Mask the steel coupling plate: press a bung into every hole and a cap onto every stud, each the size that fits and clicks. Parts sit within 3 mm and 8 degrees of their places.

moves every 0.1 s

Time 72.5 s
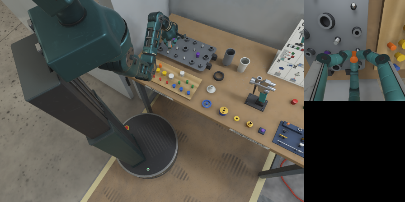C564 R507727449500600499409499460011t500485652i511507652m488507652e473693384

R528500516501505499500
R518500511501504499500
R509500506500503499500
hold
hold
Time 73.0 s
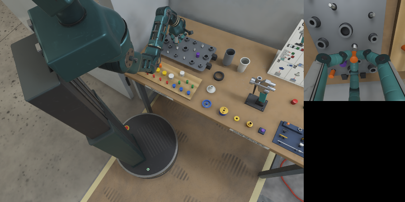C564 R516727454500600499406500465011t500485652i511507652m488507652e477688390

R499500500501500500500
R500500500
hold
R500501499t500509496i489493493m511493494
R500508499t500511495i486491491m514492492
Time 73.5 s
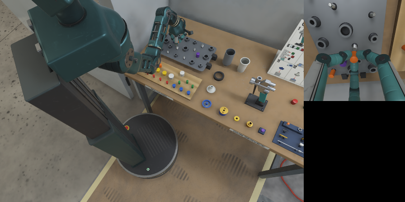C564 R516727454500600500406500465011t500485652i511506652m488507652e477689389

R500515499t500511494i486491491
R500517499i486491491m514491491
R500516499i486491491
R500520499
R500525500
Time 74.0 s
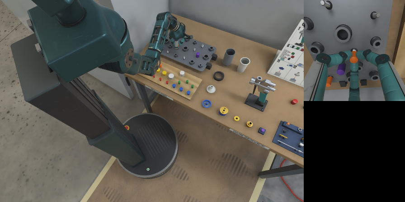C564 R516736454500600500406500465011t500486651i511506651m488507651e476690387

R500518501
R499509500
R499501500i485491491m513492493
R500495500
R500495500
